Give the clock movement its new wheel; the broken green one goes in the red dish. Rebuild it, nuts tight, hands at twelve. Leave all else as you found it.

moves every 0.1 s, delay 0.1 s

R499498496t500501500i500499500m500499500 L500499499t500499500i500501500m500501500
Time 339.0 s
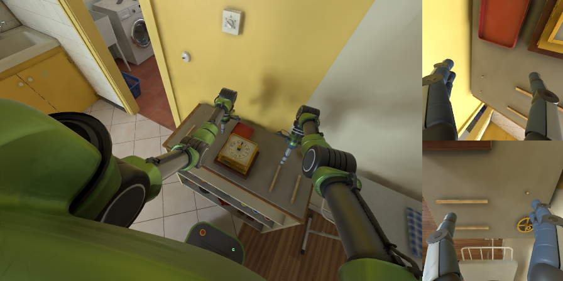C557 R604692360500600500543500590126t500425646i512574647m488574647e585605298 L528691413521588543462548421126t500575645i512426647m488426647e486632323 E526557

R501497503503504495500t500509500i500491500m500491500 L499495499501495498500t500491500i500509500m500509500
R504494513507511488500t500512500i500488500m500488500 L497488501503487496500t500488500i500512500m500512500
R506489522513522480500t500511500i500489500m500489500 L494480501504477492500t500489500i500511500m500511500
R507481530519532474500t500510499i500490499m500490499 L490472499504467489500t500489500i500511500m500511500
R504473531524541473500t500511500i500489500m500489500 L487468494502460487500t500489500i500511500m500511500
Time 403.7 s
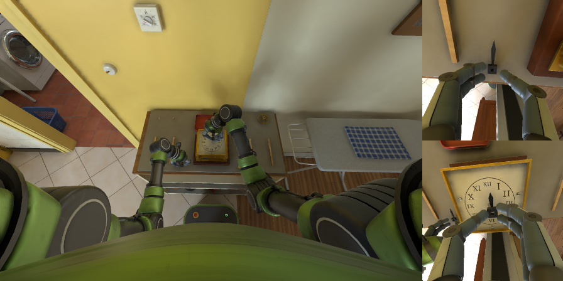C563 R509692354500600500600500498013t500484646i512514647m488515647e552651272 L460727328497600499600503496024t500521646i512481646m488480647e449655244 E500563

R570510521
R575515522500501499500
R574522522500502499500
R569530520
R555546516
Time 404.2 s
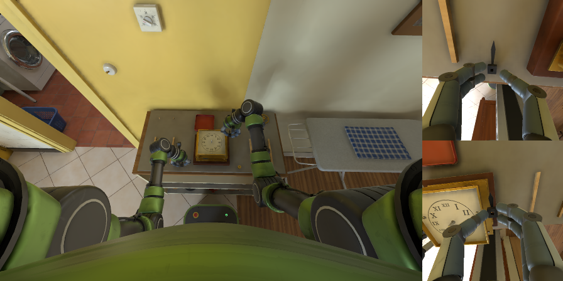C563 R535698362500600499600500497013t500484646i512515647m488515647e558650277 L460727328497600499600503496024t500521646i512481646m488480647e449654244 E500563

R540559511
R523565506
R511563502
R504550499
R501536498
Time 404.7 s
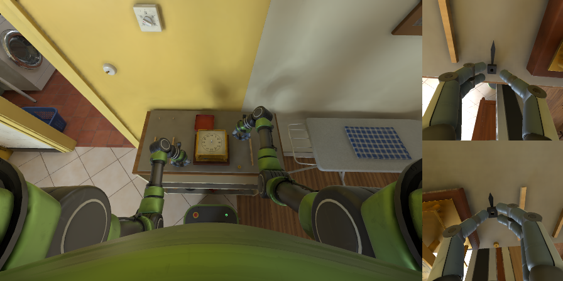C563 R548721367500600499600500496013t500484646i512515647m488515647e561648282 L460727327497600499600503496024t500521646i512481646m488480647e449654243 E500563

R500525498
R500519499t500504499i500496499m500497499
R500512499t500502500i500498500m500499500
Rt500499500i500501500m500501500
Rt500498500i500502500m500502500
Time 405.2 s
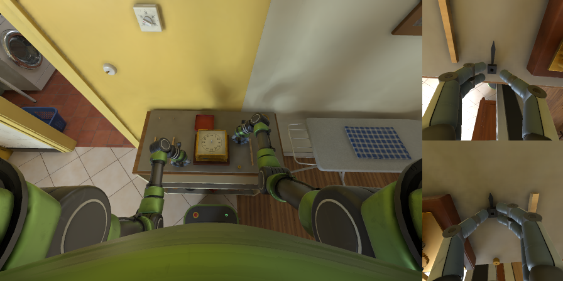C563 R549730366500600499600500496014t500484646i512515647m488515647e561647284 L460727327497600499600503496024t500521646i512481646m488480647e449654244 E500563

R500499499t500497500i500503500m500503500
Rt500496500i500504500m500504500
Rt500496500
hold
hold
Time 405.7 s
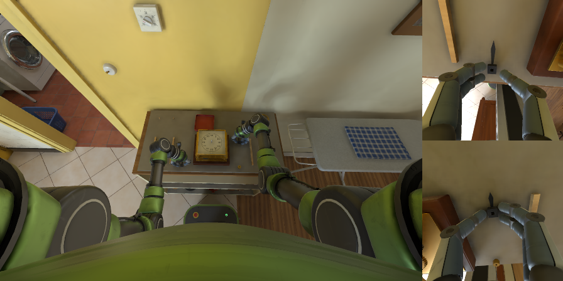C563 R549730366500600500600500496022t500480646i512519647m488519647e561647284 L460727327497600499600503496024t500521646i512481646m488480647e449654244 E500563

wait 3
R499499499
hold
hold
R499483499 L501482500
R499467499 L503464502t500497500i500502500m500503500
R498447498 L511446510500500496500t500497499m500503499
